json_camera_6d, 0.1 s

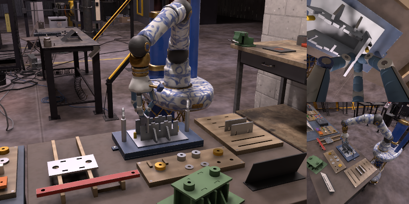R -41 42 1209, 3 94 34, -93 15 -32, 2, tips 0 -13 146, 6 4 145, -5 3 146. Base. Camera 1388, 0 -94 -33
{"arm": {"position": [-0.041, 0.042, 1.209], "rotation": [0.355, 0.308, -0.882, -0.934, 0.149, -0.324], "gripper": 0.002, "thumb": [0.000, -0.013, 0.146], "index": [0.006, 0.004, 0.145], "middle": [-0.005, 0.003, 0.146]}, "base": [0.000, 0.000, 0.000]}

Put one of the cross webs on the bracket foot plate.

{"arm": {"position": [-0.041, 0.047, 1.211], "rotation": [0.355, 0.308, -0.883, -0.934, 0.149, -0.324], "gripper": 0.001, "thumb": [0.000, 0.001, 0.138], "index": [-0.010, -0.006, 0.134], "middle": [0.011, -0.006, 0.133]}, "base": [0.000, 0.000, 0.000]}
